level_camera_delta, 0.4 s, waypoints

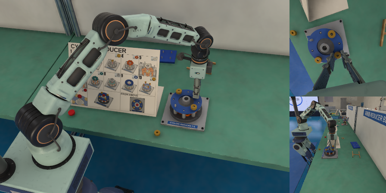R 151 922 859, -1 100 0, 26 0 97, 24. Base. Camera 1024, -6 74 67, 100 8 0

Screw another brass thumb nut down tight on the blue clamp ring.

R500500501499610501491 B500500500
